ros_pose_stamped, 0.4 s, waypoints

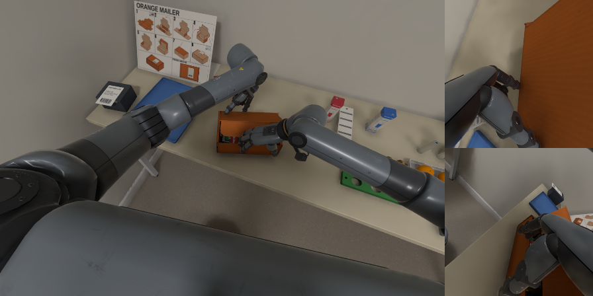R 454 -44 94, 6 -1 -100, 2 100 0, 96, tips 16 -13 122, 29 105 124, 6 107 124, -18 107 121. L 621 65 99, -36 36 -86, -69 53 50, 67, tips 17 13 122, 28 -96 126, 6 -44 75, -13 -40 66. Base. Camera 115 14 671, 49 10 -87, 21 -98 0
right_pose: {position: {x: 0.4542, y: -0.0439, z: 0.0939}, orientation: {x: 0.012, y: 0.999, z: -0.002, w: 0.029}}
right_gripper: {position: 0.0960}
right_thumb: {thumb_x: 0.0164, thumb_y: -0.0127, thumb_z: 0.1217}
right_index: {index_x: 0.0289, index_y: 0.1047, index_z: 0.1239}
right_middle: {middle_x: 0.0056, middle_y: 0.1069, middle_z: 0.1244}
right_ring: {ring_x: -0.0180, ring_y: 0.1067, ring_z: 0.1209}
left_pose: {position: {x: 0.6213, y: 0.0650, z: 0.0985}, orientation: {x: 0.419, y: -0.870, z: -0.246, w: 0.086}}
left_gripper: {position: 0.0669}
left_thumb: {thumb_x: 0.0167, thumb_y: 0.0133, thumb_z: 0.1217}
left_index: {index_x: 0.0281, index_y: -0.0962, index_z: 0.1264}
left_middle: {middle_x: 0.0056, middle_y: -0.0440, middle_z: 0.0747}
left_ring: {ring_x: -0.0131, ring_y: -0.0405, ring_z: 0.0664}
base: {forward: 0.0000, left: 0.0000, turn_left: 0.000}

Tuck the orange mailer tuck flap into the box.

right_pose: {position: {x: 0.4550, y: -0.0441, z: 0.0940}, orientation: {x: 0.015, y: 0.999, z: -0.002, w: 0.029}}
right_thumb: {thumb_x: 0.0164, thumb_y: -0.0130, thumb_z: 0.1223}
right_index: {index_x: 0.0290, index_y: 0.1058, index_z: 0.1237}
right_middle: {middle_x: 0.0056, middle_y: 0.1074, middle_z: 0.1245}
right_ring: {ring_x: -0.0180, ring_y: 0.1066, ring_z: 0.1209}
left_pose: {position: {x: 0.6201, y: 0.0652, z: 0.0975}, orientation: {x: 0.417, y: -0.870, z: -0.247, w: 0.086}}
left_gripper: {position: 0.0689}
left_thumb: {thumb_x: 0.0175, thumb_y: 0.0126, thumb_z: 0.1219}
left_index: {index_x: 0.0292, index_y: -0.1059, index_z: 0.1230}
left_middle: {middle_x: 0.0056, middle_y: -0.0440, middle_z: 0.0740}
left_ring: {ring_x: -0.0132, ring_y: -0.0405, ring_z: 0.0660}
